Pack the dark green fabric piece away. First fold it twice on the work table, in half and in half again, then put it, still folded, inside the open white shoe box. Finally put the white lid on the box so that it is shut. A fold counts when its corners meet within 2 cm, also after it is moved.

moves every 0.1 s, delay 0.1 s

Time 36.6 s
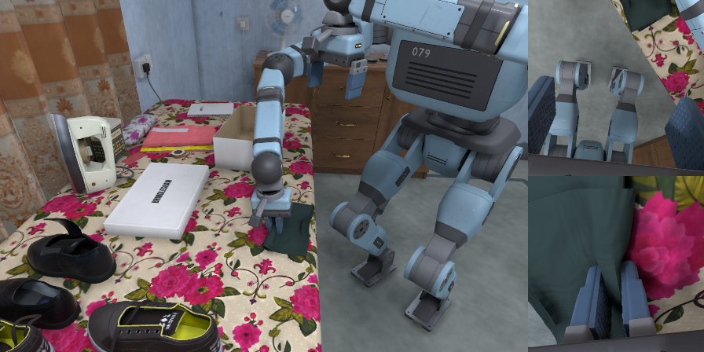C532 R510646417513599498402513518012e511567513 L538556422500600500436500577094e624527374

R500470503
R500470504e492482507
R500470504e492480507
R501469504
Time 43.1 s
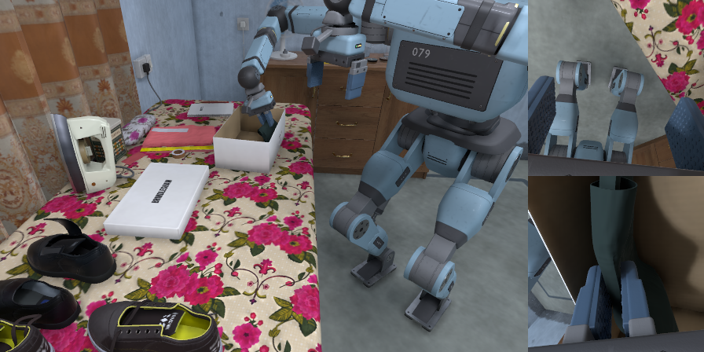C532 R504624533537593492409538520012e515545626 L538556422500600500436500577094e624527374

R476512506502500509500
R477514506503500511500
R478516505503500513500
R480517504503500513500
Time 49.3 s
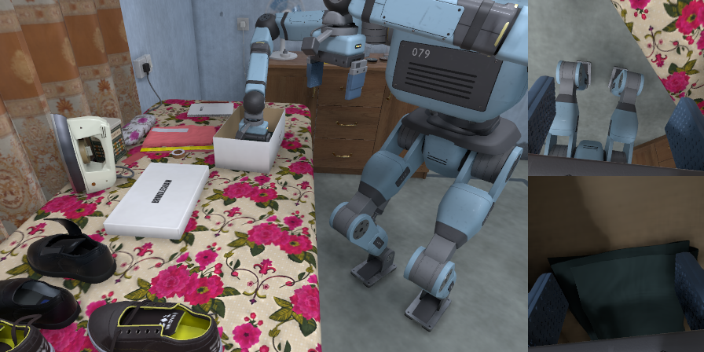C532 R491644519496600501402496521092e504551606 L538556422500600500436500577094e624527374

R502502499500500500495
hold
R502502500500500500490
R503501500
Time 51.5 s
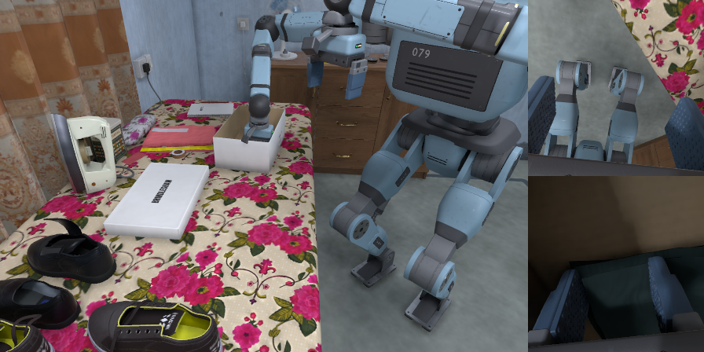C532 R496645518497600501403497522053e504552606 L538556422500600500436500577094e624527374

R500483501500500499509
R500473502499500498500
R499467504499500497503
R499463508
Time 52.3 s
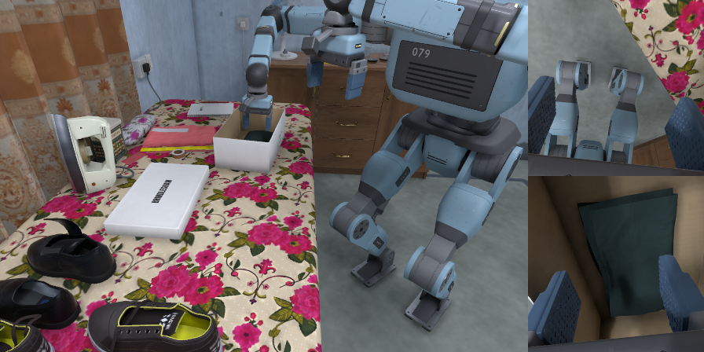C532 R495616524499600500402499522068e511543619 L538556422500600500436500577094e624527374

R499476507
R499488503
R499497500500500499503
hold
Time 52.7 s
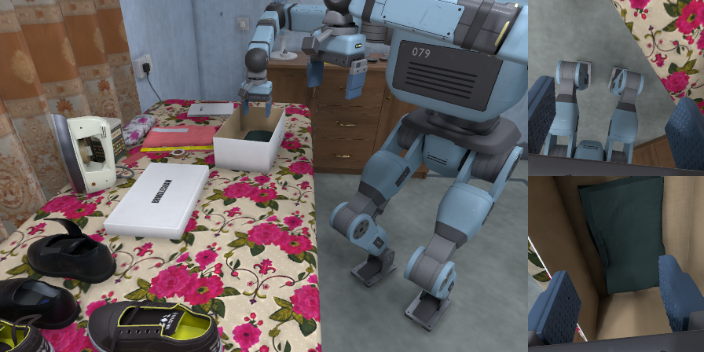C532 R495609526500600500402500522068e512542622 L538556422500600500436500577094e624527374

hold
hold
R500500500
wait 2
R499513496500503501500
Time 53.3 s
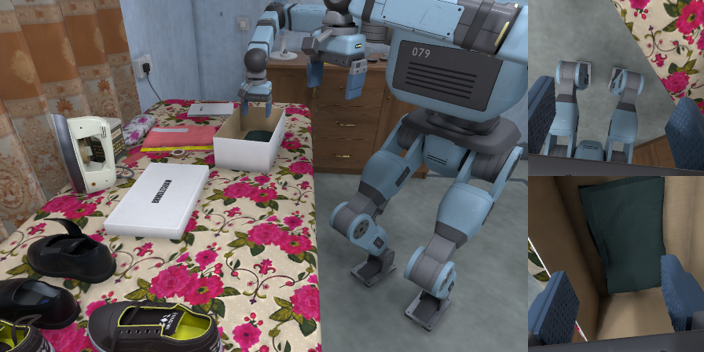C532 R495610525500600500402500522071e512542622 L538556422500600500436500577094e624527374

R499528492501507501504
R499537489501509501500
R498541488500510502507
R498542488500510502500e488510479
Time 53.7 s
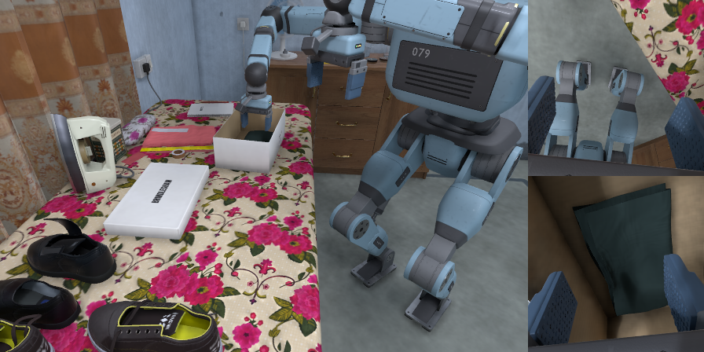C532 R494625521498600501406498535078e508546614 L538556422500600500436500577094e624527374

R499540489500509502500e488509476
R499535492500507501500e492511483
R500530496500504501500e495511488
R500523498
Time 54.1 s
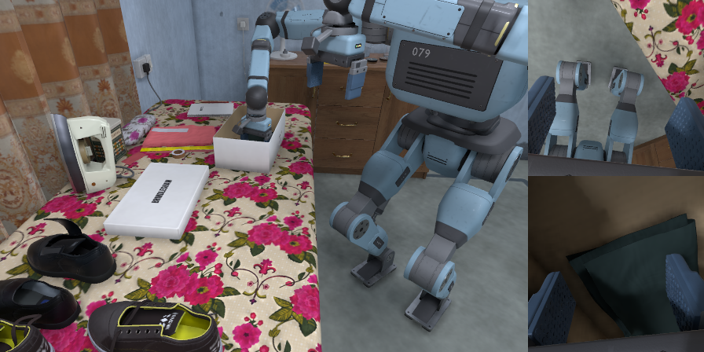C532 R494641517497600502410496544078e504551606 L538556422500600500436500577094e624527374

R500516499
R499508500500500500500
hold
hold
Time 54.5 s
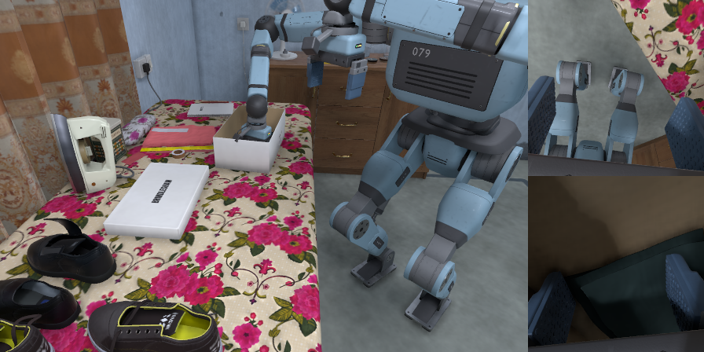C532 R494645517497600502411496544078e504552605 L538556422500600500436500577094e624527374

hold
R501501500500500500500
R501501500500500499497
R501502500
R502501499500500500490
R503501499
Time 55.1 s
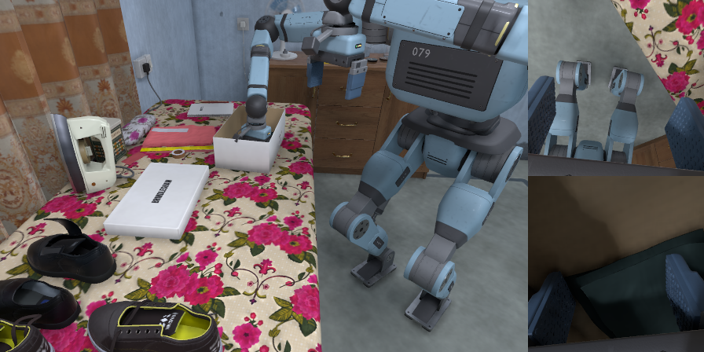C532 R494645517498600501411497545068e504552605 L538556422500600500436500577094e624527374

R503501499500500500495
R503501499
R502501499
R502501499
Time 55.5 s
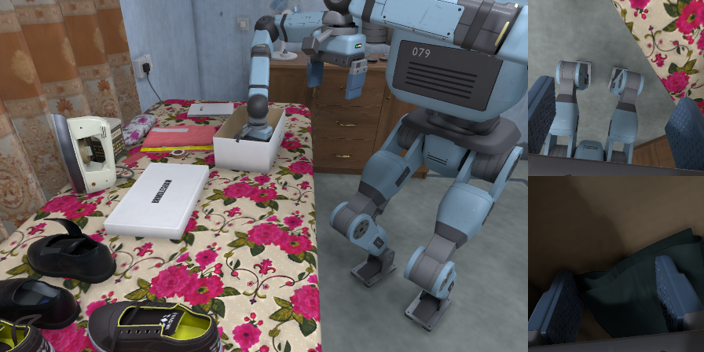C532 R495645517498600501411497545063e504553604 L538556422500600500436500577094e624527374

hold
hold
hold
R500493500
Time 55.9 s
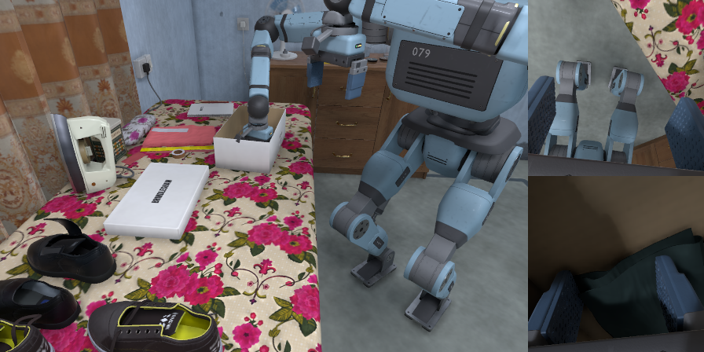C532 R496645516498600501411497545063e504553604 L538556422500600500436500577094e624527374

R500484500
R500476501500499500500
R500471504500497500504
R499464508500494500500
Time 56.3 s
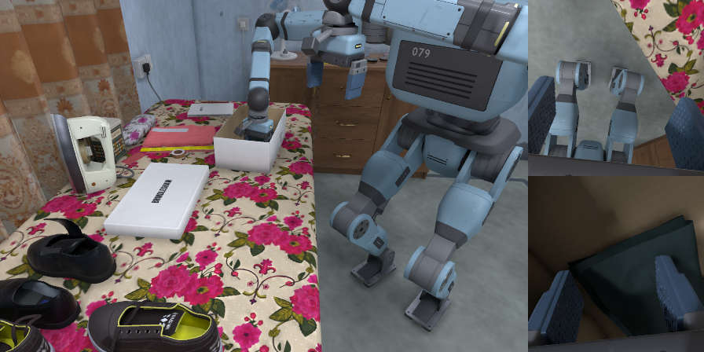C532 R495635517498600501410497543063e505549608 L538556422500600500436500577094e624527374

R500459512500491499506e510484521
R500457514499489498500e512483523
R499459514499489498500
R499466512500491499500
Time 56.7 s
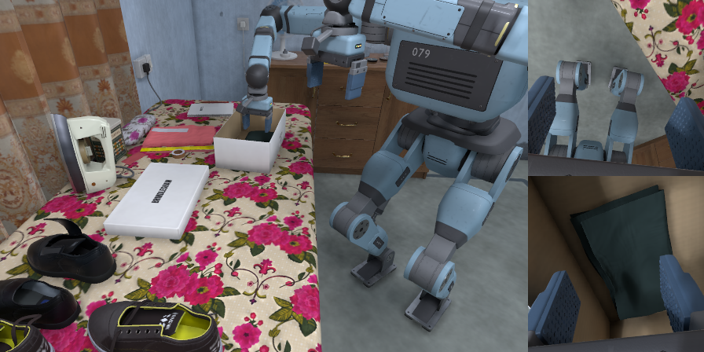C532 R495617523499600500404499528069e510543618 L538556422500600500436500577094e624527374

R499474509500493499500
R499486505500496499500
R500496501
hold
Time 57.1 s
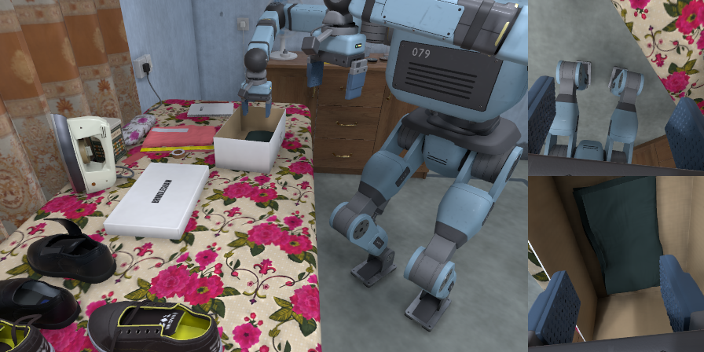C532 R495609526500600500402500521069e513542622 L538556422500600500436500577094e624527374

hold
R490499491500509500500 L501507500504496498500
R480498481500518500500 L502515499509493497500
R473498472501524500500 L502519497511491496500
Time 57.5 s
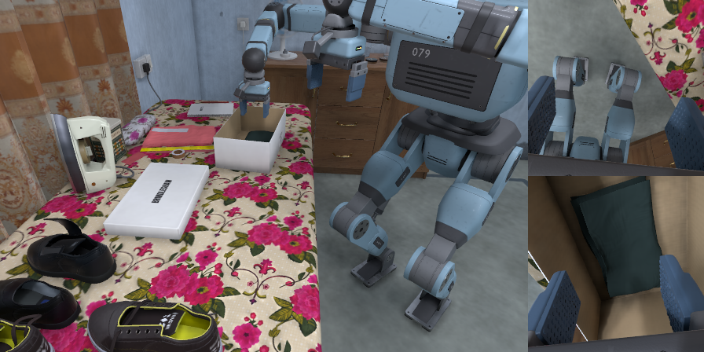C532 R491609521500600500406500535069e510542617 L539559423502600507432497573094e625530373

R468497467501529500500 L502519498512490495500
R465496466500531501500e481497463 L503518500512489495500
R465496466499531501500e484496463 L504519500512488494500
R465496465500531501500e484497460 L504519498512488494500
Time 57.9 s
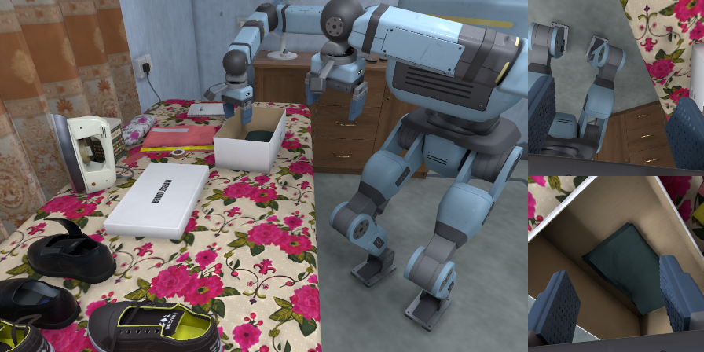C532 R476607506500600500432500573069e502541601 L540567422507596526420490559094e627539370

R465497465500532500500e486499460 L504519498513488493500
R465497465500532500500e488499459 L504518498513488493500
R465499466500531501500 L505518499512487493500
R464504465500530501500 L505517498512487492500
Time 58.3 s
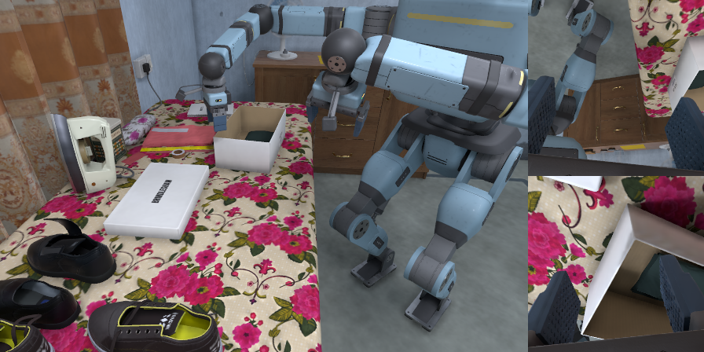C532 R461606490501600500474500597069e496541582 L542575421510589546409489540094e631550367

R464512464500528501500 L505517498512487492500
R466522466500524501500e496512450 L504517497512487492500
R469531470500519501500e499514450 L505516497512487491500
R472536474499514501500 L504514497511488491500
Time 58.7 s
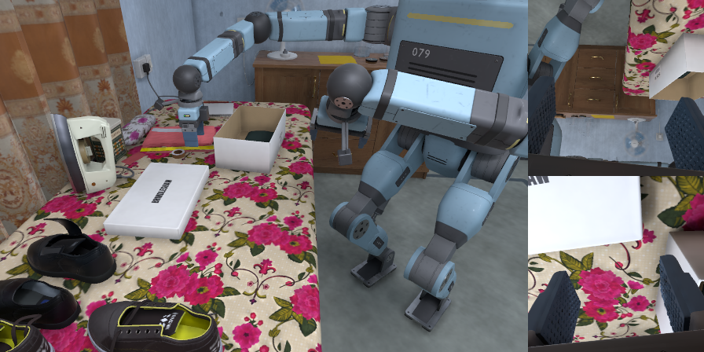C532 R446615475501600501512499599069e495546559 L544583420509577563402496519094e636559365

R476539477499511501500 L504513497510489492500
R481535482500508501500 L504512497509489492500
R486526486500506501500 L504511497508491493500
R492513493 L502506498505495496500
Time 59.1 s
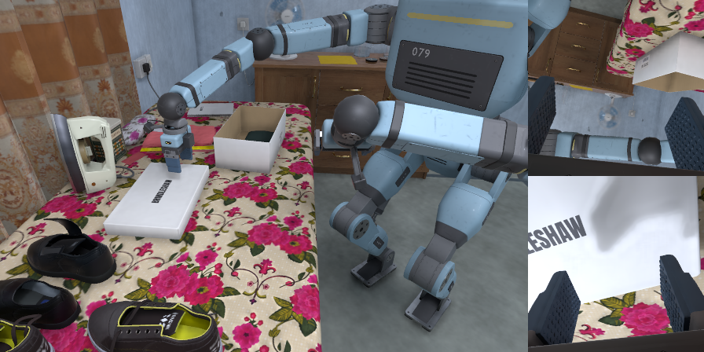C532 R438630466501600500526500597069e498557541 L546588419506566575400506503094e641566364

R497504499
hold
hold
R500510500
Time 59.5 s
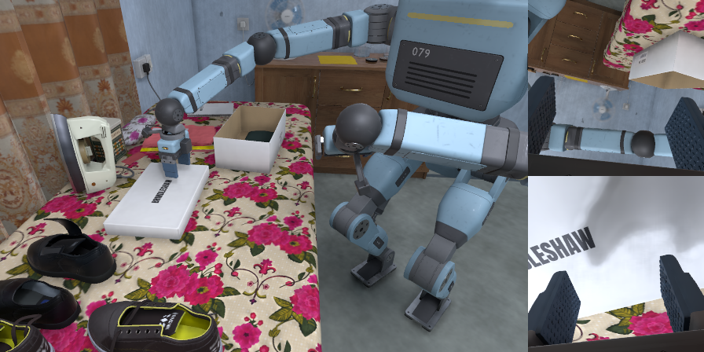C532 R437631466500600500526500597069e498558540 L546588419506565576400507502094e641567364

R500519500
R500521500 L500501500
R500516500
R500508500
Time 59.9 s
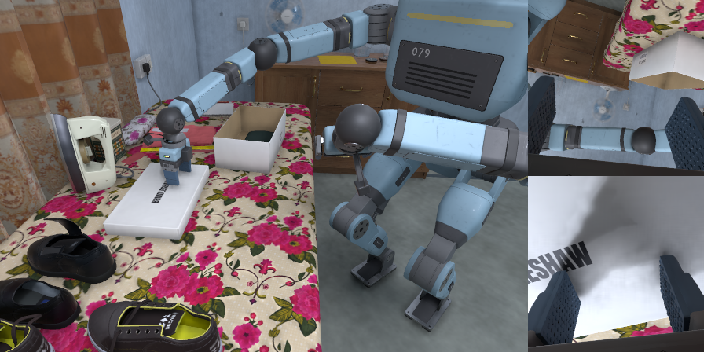C532 R437638466500600500526500597069e500562538 L546589419506565576400507502094e641567364

hold
hold
R506503490 L501505498504495497500
R513503482 L503509496507491494496
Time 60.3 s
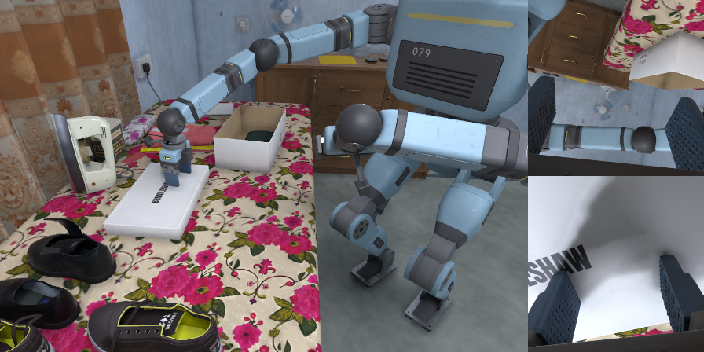C532 R438638464500600500526500597069e500562536 L546589419505563577400509499094e642568364

R523503483e498495500 L503512494508490492500
R531503490 L503511494509490491500
R534503495 L503512495510490491500
R535503496 L503513494509489491496
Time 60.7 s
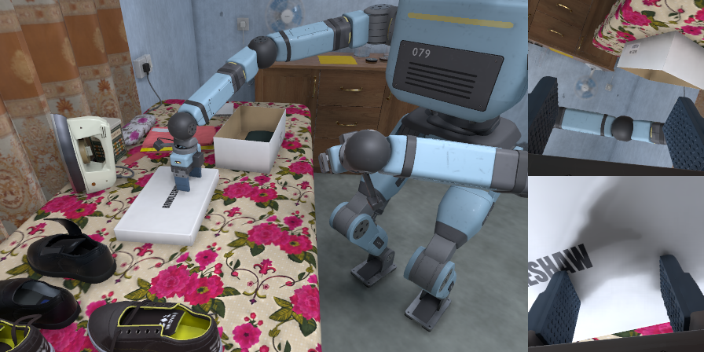C532 R449638459500600500526500597069e499560540 L548594416500551586404522486090e647574363

R535503495 L504514492509488490500
R535503496 L504514491510488489500
R536503496 L503514491511488489500
R535503496e498495506 L503515490511488489495e516511498
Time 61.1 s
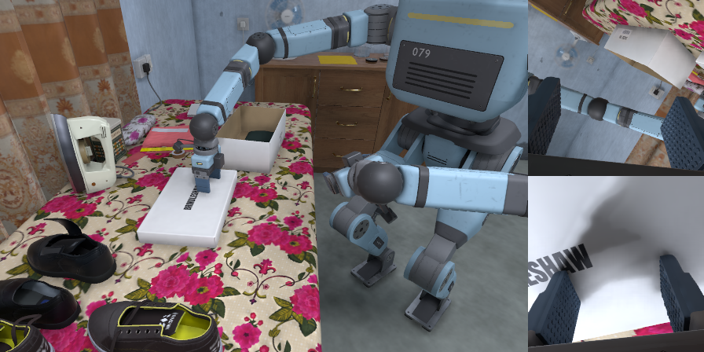C532 R464638458500600500526500597069e497558546 L550601412490538592412541474086e654581363

R535503495e499495505 L503516489511488489500
R535503495e499497503 L503517488511488488500
R535503496 L503518488511488487500
R535503496 L503517487511488488496
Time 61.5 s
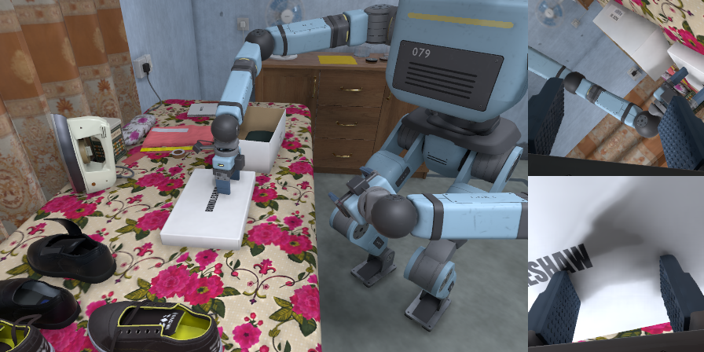C532 R479638456500600500526500597069e497556548 L551608407478525594427561468081e661586363

R535503496 L502517486511488488500
R535503496 L502519486511488487497
R535503496 L502520486511488487500
R536503496e501500495 L501520485511488488500
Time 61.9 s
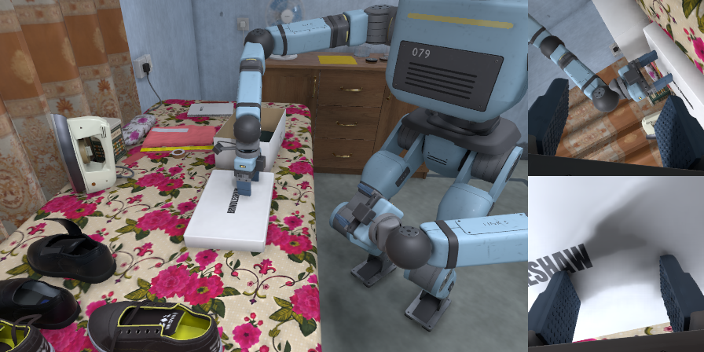C532 R494638454500600500526500597069e497556548 L552616401464514592447579468074e667592364

R536503496e501499493 L501520484512489488500
R535503496e501501492 L501520484512489487496
R535503496e501502492 L500521484511489487500
R536503495e502503490 L500521485510489488500
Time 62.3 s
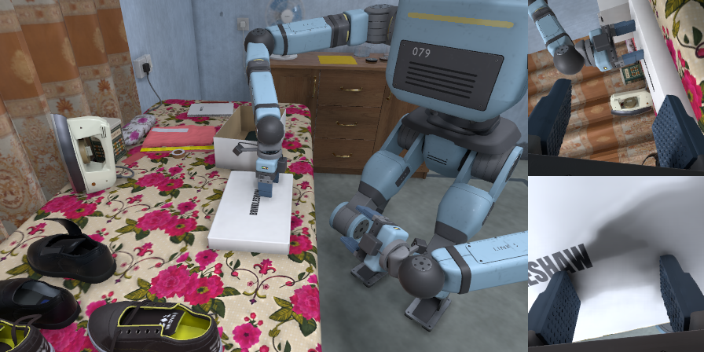C532 R509638452500600500526500597069e497555545 L553625394451505587469592477070e672596366

R536503495e502502490 L500520485510489489500
R535503496 L500520485510490489496
R534503496 L500520485510491490500
R532504496 L501520485510491490500
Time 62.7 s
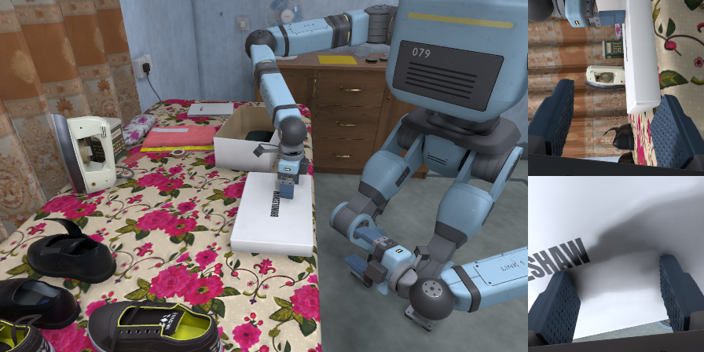C532 R524638451500600500526500597069e498556540 L553634387438501579487599489066e675600368

R526503497 L501520486509491490500
R520503498 L501518488508492491500
R511503500 L500510493505495495500
R504503501 L500503498502498499497
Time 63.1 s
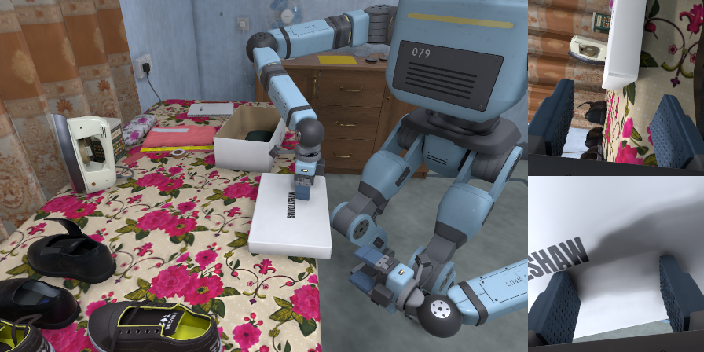C532 R532638450500600500526500597069e499557537 L554641382430500571500600500066e676603369

L500501500500500500497
L500500500500500500497
hold
hold
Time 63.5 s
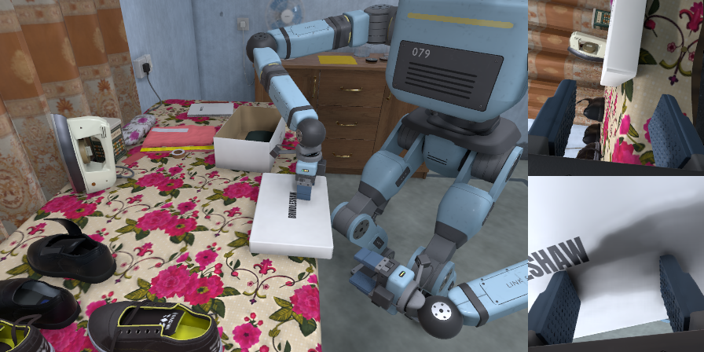C532 R532638450500600500526500597069e499557537 L554641382430500571500600500063e677603369

R501489501e499492500
R501475502500500499497e497484504
R499466505500499500500e495480511
R497464512500496500492e495481516
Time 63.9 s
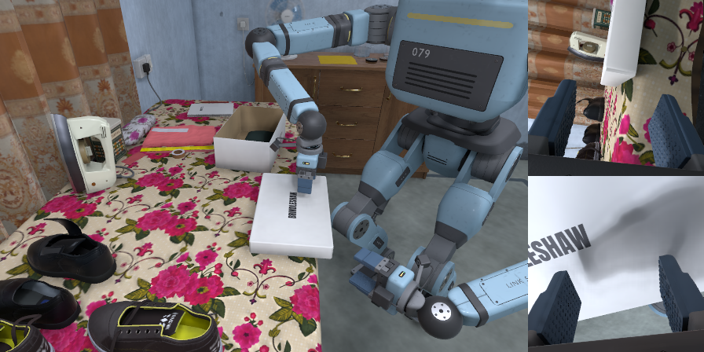C532 R532629451500600500525500597066e498552540 L554641382430500571500600500063e677603369

R495463520500493500500e494478525
R493462528500491500492e494477533
R492462532500489500500e495478537
R492463533501489500493e497479539
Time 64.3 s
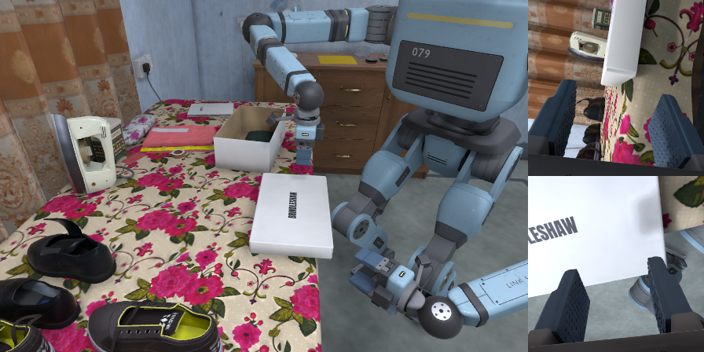C532 R529612462500600499512501599052e495542553 L554641382430500571500600500063e677603369

R492465534501489500500e499480540
R490467536501489500493
R489469538500489499500
R489472541500489499493 L498500501
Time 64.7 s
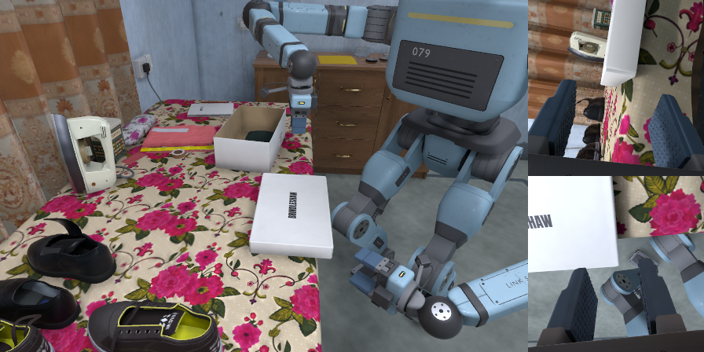C532 R525597478500600499495501600038e495534573 L554641382430500571500600500063e677603369

R488477543501489500500 L489502508
R486481544501490500494 L481504515500499500500
R485484545501491500500e515497553 L479504518
R486486546500491500494e519498552 L480502518
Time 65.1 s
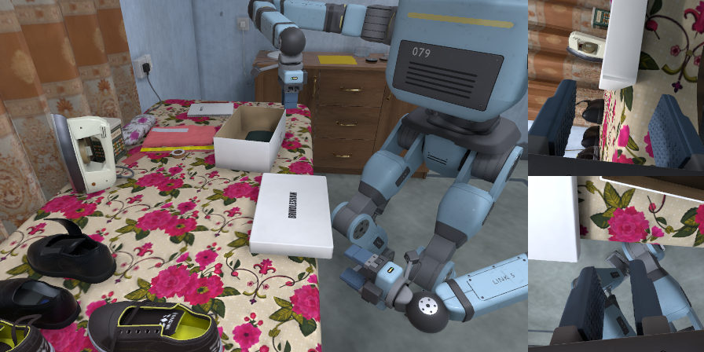C532 R519588498500600500479500598025e500533596 L547643387429500570500600500063e671605372

R486486546500490500500e522500552 L481500518
R485486546501490500495 L483500517499499500490
R485486546501491500500 L489500511
R485486546501491500495 L496500504500500500479
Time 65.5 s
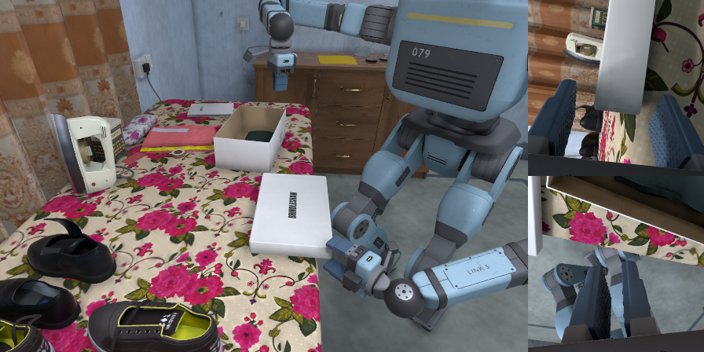C532 R512581518500600499465501594014e511534618 L540643394429500570500600500060e665607375

R486486546501491500500
R486486546500491500500 L499500500500500500489
R486486543500491500500 L499500501
R487488540501492500493 L499500502
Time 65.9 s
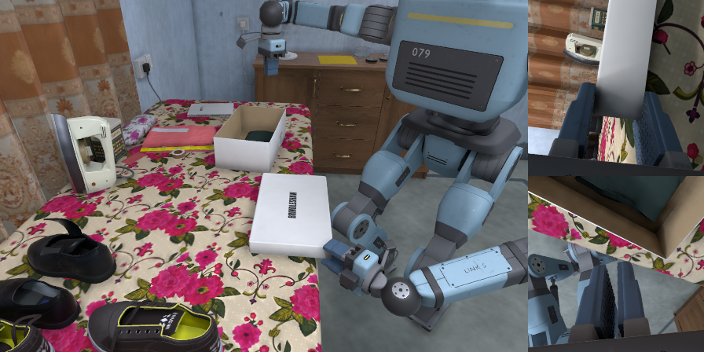C532 R505575538500600499452501588007e524539636 L539642394429500570500600500035e665607375

R490491530501494500500
R494494520501496500500 L500500500500500500495
R497497510
hold
